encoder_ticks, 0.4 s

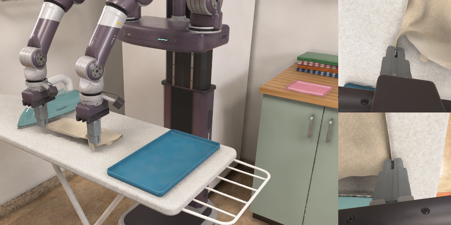R joints -6 70 17 55 0 38 90, 563 -132 924, 0 0 -100, 99 11 0, 2. L joints -10 69 13 64 1 34 -74, 546 100 925, 0 -1 -100, -99 -11 0, 2. Torso joints 887. Base. Camera 1226 852 1425, -76 -53 -38, -58 82 1
1975,2839,2241,2679,2050,2482,3070,2,1932,2833,2196,2777,2058,2430,1203,2,887,0,0,2048

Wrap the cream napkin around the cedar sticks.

1975,2841,2240,2677,2047,2482,3073,6,1931,2834,2196,2777,2055,2428,1206,5,887,0,0,2048
